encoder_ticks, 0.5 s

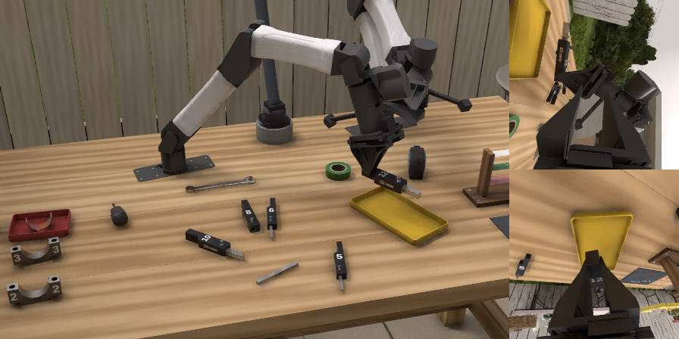R joints 47 41 55 63 97 20, 402 55 98, 34 18 -92, -43 90 2, 18. L joints 4 -38 163 -26 44 -96, 366 186 190, 63 -77 -11, 8 -7 99, 34. Camera 1518 -642 840, -81 31 -50, 37 93 -2
2580,2513,2669,2767,3151,2276,18,2093,1614,3905,1751,2546,961,34

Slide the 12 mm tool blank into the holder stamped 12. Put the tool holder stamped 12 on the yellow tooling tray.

2613,2602,2616,2751,3225,2413,8,2073,1570,3921,1766,2544,961,34
